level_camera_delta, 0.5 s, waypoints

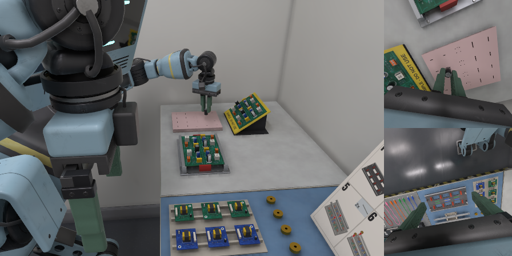R -99 223 250, 0 100 0, -10 0 100, 110. L 64 491 1110, 2 100 0, -88 1 47, 15. Base. Camera 570, 0 47 88, 100 -1 0

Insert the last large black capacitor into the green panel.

R500500500 L461503380501582501493 B500500500
